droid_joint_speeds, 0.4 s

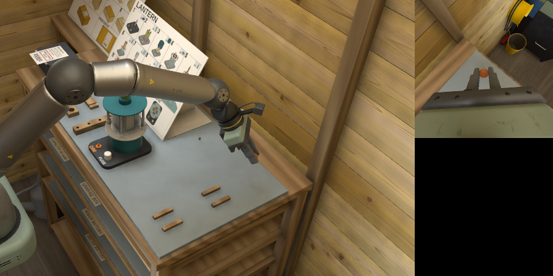R joints 31 36 19 80 -41 41 53, 690 -270 155, 40 -39 -83, -70 -71 -1, 20. Torso joints 516. Camera -62 -975 1100, 48 58 -66, 81 -58 8

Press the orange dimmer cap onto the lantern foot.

[-0.05, -0.88, 0.01, 1.30, -0.14, -0.34, 0.56, 1.00, 0.001]
